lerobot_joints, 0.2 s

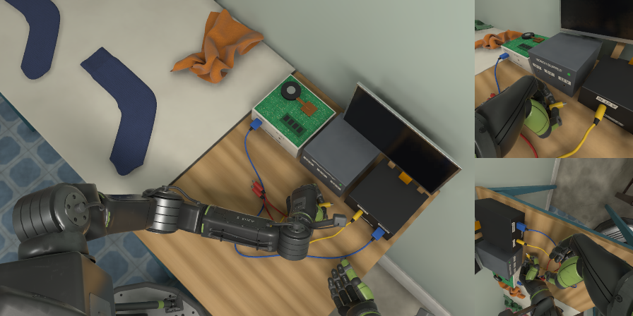R joints 54 -1 -40 41 74 -72 92, 573 103 102, -19 97 -15, 19 -11 -97, 26, tips 15 26 124, 21 67 125, 4 67 126, -12 68 122, -28 70 109. L joints 26 13 -29 80 -24 -89 125, 574 269 15, 52 1 -85, 2 -100 0, 1, tips 18 -33 107, 19 -55 109, 6 -44 66, -10 -40 59, -21 -40 53. Torso joints 473. Base. Camera 301 -54 1294, 6 35 -93, 98 -17 0
{"right_j1.pos": 54.2, "right_j2.pos": -1.3, "right_j3.pos": -40.4, "right_j4.pos": 41.1, "right_j5.pos": 73.9, "right_j6.pos": -72.2, "right_j7.pos": 92.4, "right_grip.pos": 27, "right_thumb_x.pos": 14.8, "right_thumb_y.pos": 26.3, "right_thumb_z.pos": 124.3, "right_index_x.pos": 20.9, "right_index_y.pos": 67.4, "right_index_z.pos": 125.5, "right_middle_x.pos": 4.1, "right_middle_y.pos": 67.4, "right_middle_z.pos": 125.7, "right_ring_x.pos": -12.4, "right_ring_y.pos": 68.2, "right_ring_z.pos": 121.7, "right_little_x.pos": -27.6, "right_little_y.pos": 69.9, "right_little_z.pos": 109.2, "left_j1.pos": 25.7, "left_j2.pos": 12.9, "left_j3.pos": -29.0, "left_j4.pos": 79.8, "left_j5.pos": -23.5, "left_j6.pos": -88.8, "left_j7.pos": 124.7, "left_grip.pos": 1, "left_thumb_x.pos": 18.1, "left_thumb_y.pos": -33.5, "left_thumb_z.pos": 106.9, "left_index_x.pos": 18.6, "left_index_y.pos": -54.6, "left_index_z.pos": 108.9, "left_middle_x.pos": 6.4, "left_middle_y.pos": -44.1, "left_middle_z.pos": 66.2, "left_ring_x.pos": -9.7, "left_ring_y.pos": -40.5, "left_ring_z.pos": 59.0, "left_little_x.pos": -21.4, "left_little_y.pos": -40.2, "left_little_z.pos": 53.5, "t1.pos": 473.5, "forward.pos": 0.0, "left.pos": 0.0, "turn_left.pos": 0.0}

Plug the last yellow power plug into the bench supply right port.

{"right_j1.pos": 54.2, "right_j2.pos": -1.4, "right_j3.pos": -40.3, "right_j4.pos": 40.9, "right_j5.pos": 74.0, "right_j6.pos": -72.1, "right_j7.pos": 92.2, "right_grip.pos": 27, "right_thumb_x.pos": 14.7, "right_thumb_y.pos": 26.3, "right_thumb_z.pos": 124.6, "right_index_x.pos": 20.9, "right_index_y.pos": 67.5, "right_index_z.pos": 125.5, "right_middle_x.pos": 4.1, "right_middle_y.pos": 67.5, "right_middle_z.pos": 125.7, "right_ring_x.pos": -12.5, "right_ring_y.pos": 68.3, "right_ring_z.pos": 121.8, "right_little_x.pos": -27.5, "right_little_y.pos": 70.3, "right_little_z.pos": 109.1, "left_j1.pos": 25.5, "left_j2.pos": 13.0, "left_j3.pos": -28.9, "left_j4.pos": 80.4, "left_j5.pos": -23.5, "left_j6.pos": -89.1, "left_j7.pos": 124.5, "left_grip.pos": 0, "left_thumb_x.pos": 17.4, "left_thumb_y.pos": -35.5, "left_thumb_z.pos": 105.6, "left_index_x.pos": 19.6, "left_index_y.pos": -48.5, "left_index_z.pos": 105.6, "left_middle_x.pos": 6.4, "left_middle_y.pos": -44.0, "left_middle_z.pos": 66.1, "left_ring_x.pos": -9.8, "left_ring_y.pos": -40.4, "left_ring_z.pos": 59.3, "left_little_x.pos": -21.2, "left_little_y.pos": -40.7, "left_little_z.pos": 52.9, "t1.pos": 473.5, "forward.pos": -0.1, "left.pos": 0.0, "turn_left.pos": 0.0}
